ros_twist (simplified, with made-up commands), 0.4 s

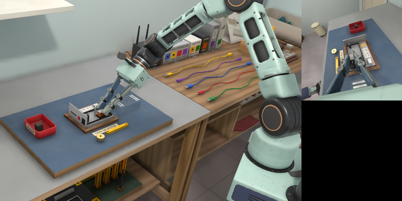R 580 17 75, 26 69 -68, 94 -35 0, 18. Camera 83 977 757, 29 -81 -50, -90 -41 15

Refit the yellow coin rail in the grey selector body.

twist: {linear: {x: 0.000, y: -0.002, z: 0.007}, angular: {x: 0.00, y: -0.01, z: 0.00}}
gripper: {position: 0.024}
